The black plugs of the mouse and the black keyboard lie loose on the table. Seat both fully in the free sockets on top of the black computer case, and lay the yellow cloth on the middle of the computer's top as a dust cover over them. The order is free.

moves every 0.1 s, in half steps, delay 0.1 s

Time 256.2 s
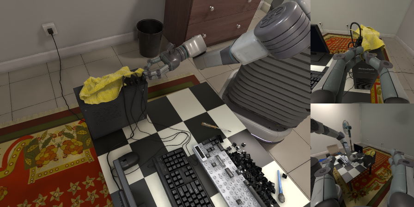C552 R551546553472507404404497528126t500425646i512574647m488574647e649574574 L497637395415523452451500587000t500506647i512495647m488495648e577565357

Lt500472482
hold
hold
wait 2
L499486501
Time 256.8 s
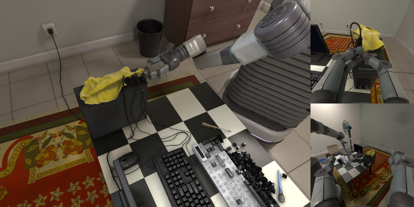C552 R551546553472507404404497528126t500425646i512574647m488574647e649574574 L497637395415523452451500587000t500504645i512495647m488497647e577565357

L500470503
L499462501501500499500
L497464500503500497500
L497462500505500493500
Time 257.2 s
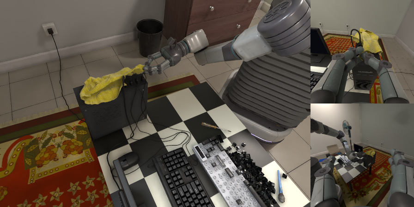C552 R551546553472507404404497528126t500425646i512574647m488574647e649574574 L497630396415524452451500587000t500504645i512495647m488497647e577562355

L496462498505500490500
L494462497506500489500
L494462497506500489500
L494462497508500488500
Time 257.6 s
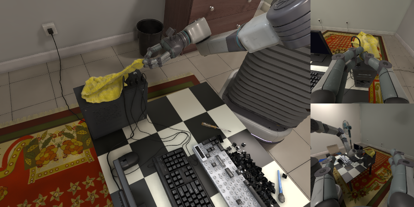C552 R551546553472507404404497528126t500425646i512574647m488574647e649574574 L497622395417531454451500587000t500504645i512495647m488497647e577553351

L496464493506500489500
L496468484505500490500
L501474475503498492500
L505486468503498494500
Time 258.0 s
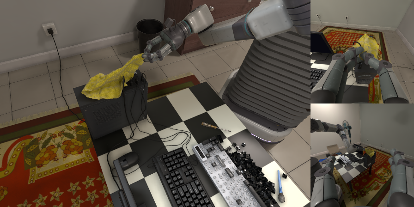C552 R551546553472507404404497528126t500425646i512574647m488574647e649574574 L497614393420539455451500587000t500504645i512495647m488497647e577542348

L509494462
L510502461
L507508461
L507514461
